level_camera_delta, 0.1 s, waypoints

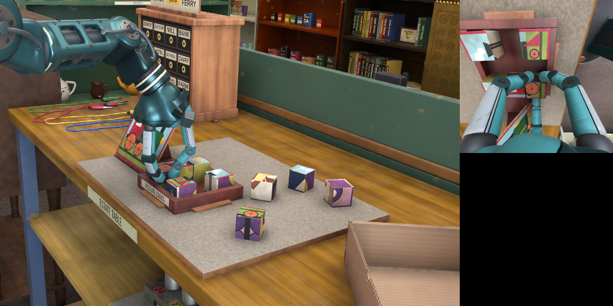R -102 354 911, 4 100 1, -100 4 -6, 32, tips 0 -14 153, 12 7 152, -38 22 153. Base. Camera 406, 1 33 95, 100 -4 0

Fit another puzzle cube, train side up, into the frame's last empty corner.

R500500500500500500499t500501500i498499499m493504500 B501500500
